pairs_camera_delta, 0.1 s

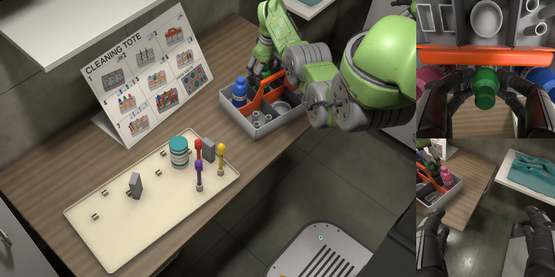R 578 -396 1474, -63 10 77, 36 -84 40, 126, tips 18 -74 147, 18 74 147, -18 74 147, -18 -74 147. L 188 -217 1540, 0 59 81, -82 46 -34, 34, tips 19 25 147, 18 -26 146, -18 -27 147, -18 26 147. Base. Camera 1204, -1 -60 -80

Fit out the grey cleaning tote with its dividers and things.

R: position x=+0 y=+0 z=+0 rotation rx=+0.1 ry=+0.1 rz=+0.0 index index_x=+0 index_y=+0 index_z=+0 middle middle_x=+0 middle_y=+0 middle_z=+0 | L: position x=+0 y=+0 z=+0 grip=+15 thumb thumb_x=+0 thumb_y=+8 thumb_z=+0 index index_x=+0 index_y=-8 index_z=+0 middle middle_x=+0 middle_y=-8 middle_z=+0 ring ring_x=+0 ring_y=+7 ring_z=+0 | base forward=+0 left=+0 turn_left=+0.0
